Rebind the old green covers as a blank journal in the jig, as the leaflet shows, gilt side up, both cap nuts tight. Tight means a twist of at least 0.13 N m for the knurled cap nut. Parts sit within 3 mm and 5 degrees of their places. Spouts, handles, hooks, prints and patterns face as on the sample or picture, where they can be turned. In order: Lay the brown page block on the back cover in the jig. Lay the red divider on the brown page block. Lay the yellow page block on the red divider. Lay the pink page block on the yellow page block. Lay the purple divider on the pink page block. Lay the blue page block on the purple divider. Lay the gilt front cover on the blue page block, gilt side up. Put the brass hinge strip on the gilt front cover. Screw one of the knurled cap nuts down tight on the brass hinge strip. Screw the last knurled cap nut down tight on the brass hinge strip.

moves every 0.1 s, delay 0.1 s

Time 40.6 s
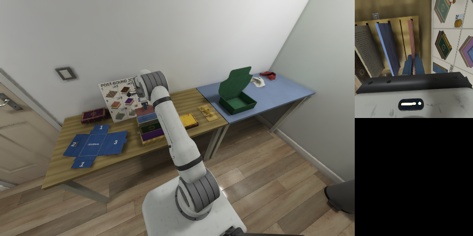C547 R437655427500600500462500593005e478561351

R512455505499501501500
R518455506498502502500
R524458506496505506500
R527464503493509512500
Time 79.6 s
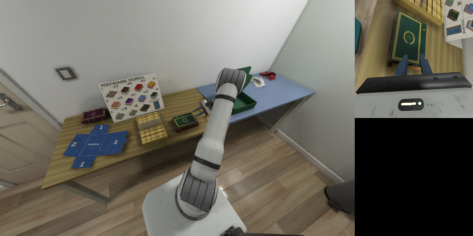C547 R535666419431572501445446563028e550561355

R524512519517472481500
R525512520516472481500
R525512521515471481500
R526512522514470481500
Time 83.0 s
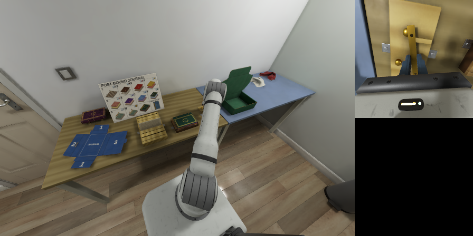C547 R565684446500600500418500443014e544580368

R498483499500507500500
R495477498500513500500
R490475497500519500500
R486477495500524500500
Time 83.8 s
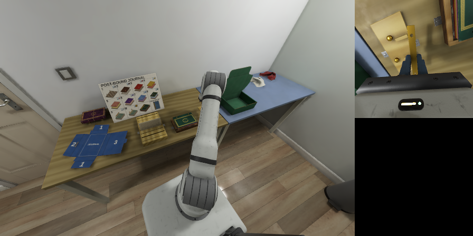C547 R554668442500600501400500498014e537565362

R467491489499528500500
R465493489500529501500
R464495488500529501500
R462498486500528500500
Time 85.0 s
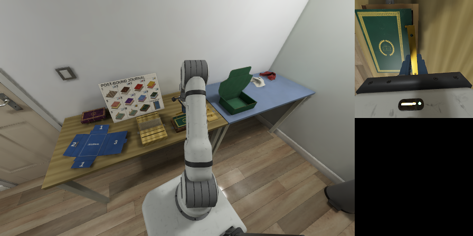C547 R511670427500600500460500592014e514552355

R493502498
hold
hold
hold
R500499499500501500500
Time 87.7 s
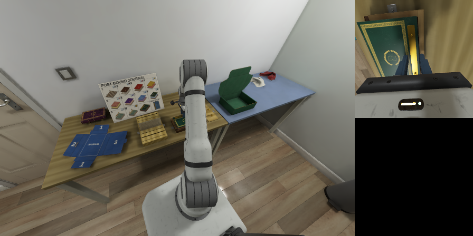C547 R511674423500600500462500593031e514552355

R501493500500499500500
R505489501500493500500
R510487502500484500500
R518487503500471500500
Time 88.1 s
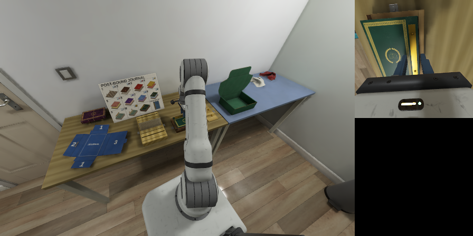C547 R512671423500600500456500590032e516550353

R525488504500460500500
R531491506500452500500
R536494507500449500500
R540497508500448500500
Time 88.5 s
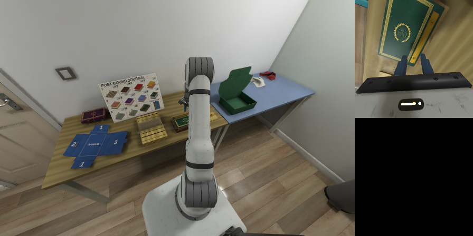C547 R521666425500600500417500556032e520549353

R542498508500448500500
R544501508500447499500
R545504508500447499500
R544506509500447500500
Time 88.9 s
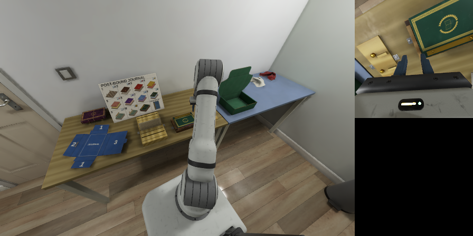C547 R542666428500600500404500473032e532553355

R543508508500447500500
R542511508501448500500
R540513507501448500500
R536516507500447499500
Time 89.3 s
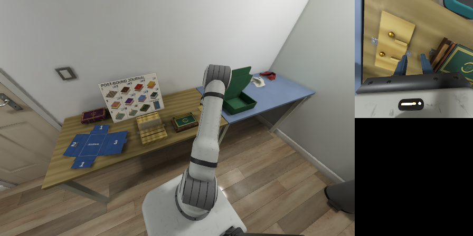C547 R560670432499600500449500414032e542561358

R531518506500448499500
R525521505501454500500
R521522504501462500500
R514519503501474500500
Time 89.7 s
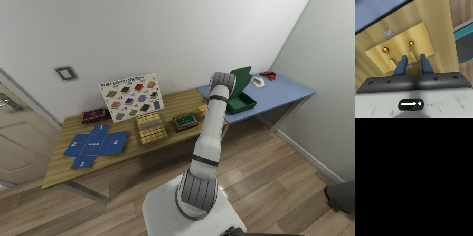C547 R572678434499600500518500402032e548570361

R507514501500486500500
R503507500500495499500
R501502500
R499499500500500500500
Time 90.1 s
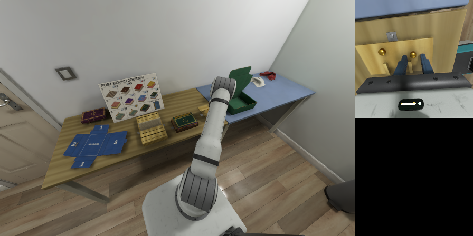C547 R576683435500600500536500407032e549573363

R499499500
hold
R500500500
R501502500
R501505501
R501508501
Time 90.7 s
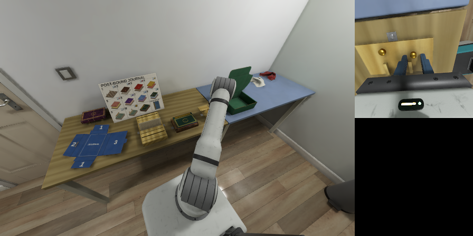C547 R576684435500600500536500407032e550574363

R500509501
R500508500
R500505500501500500468
hold
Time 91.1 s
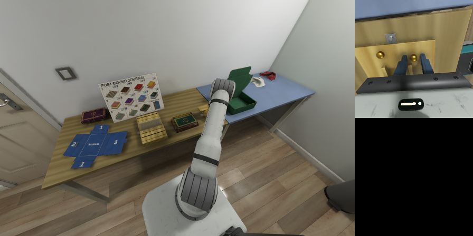C547 R576687435500600500536500407032e550575364

R500501500500500500500
hold
hold
hold
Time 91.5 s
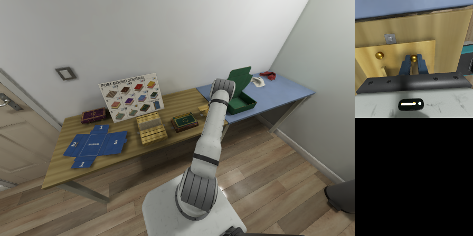C547 R576687435500600500536500407016e550576364

R500500500
R500497500
R499491500500499500500
R496481499500497500500
R491473498500493500500
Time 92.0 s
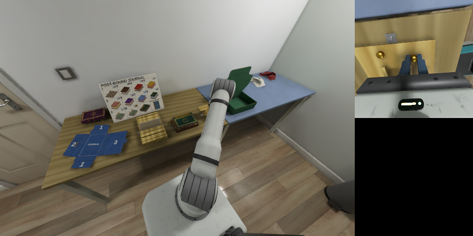C547 R576685435500600500537500407016e549573363

R481469495500487500500
R471470492500481500500
R461475489500479500500
R454480487500479500500
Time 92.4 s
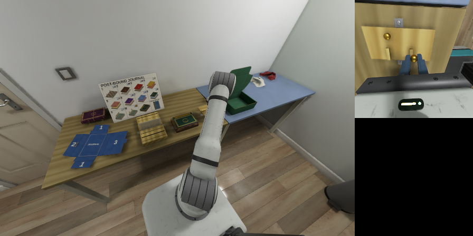C547 R566672433500600501556500417016e542561358

R450485486499480500500
R449488486499480500500
R448492486500481501500
R447495486500482501500
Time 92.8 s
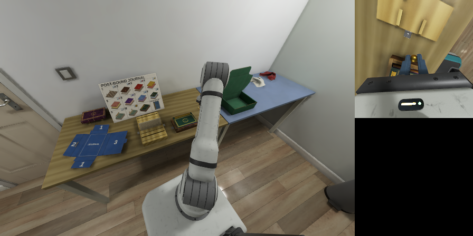C547 R545666427501600500578500438016e530551353

R446498485500482500500
R446500485500482500500
R447502485500481501500
R448505486500481501500
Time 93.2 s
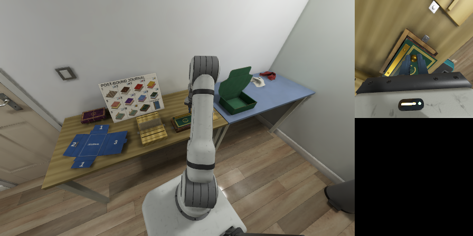C547 R522666421500600501592500461016e519546350

R451508487499481500500
R456510488499483500500
R468509491500488501500
R480506494500493501500
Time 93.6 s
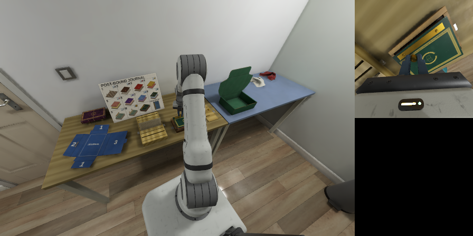C547 R502669415500600500599500487016e509546349

R490503497500497500500
R497501499500499500500
hold
hold
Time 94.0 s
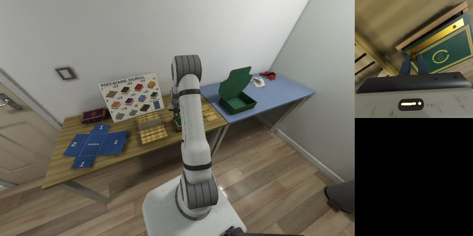C547 R498671414500600500600500491016e508546349

hold
hold
R500500502
R501501505
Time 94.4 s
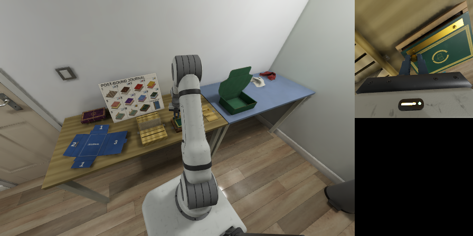C547 R498671414500600500600500491016e508546350

R501502507
R501502507
R500502505
R500503503
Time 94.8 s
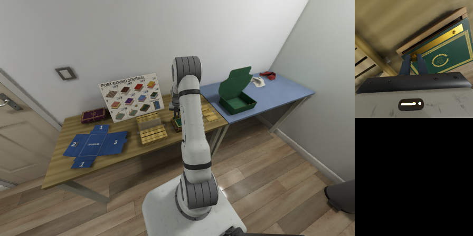C547 R498672417500600500600500491016e508548351

R500504501
R501504500
R500503500
R500503500
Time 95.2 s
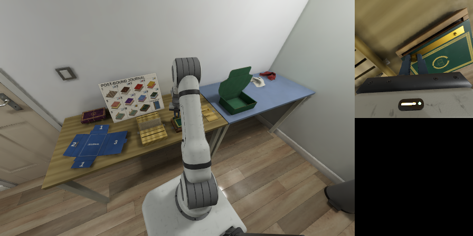C547 R498673418500600500600500491016e508549352

hold
hold
R500501499500512500500
R500501499500527500500
R500501499500543500500
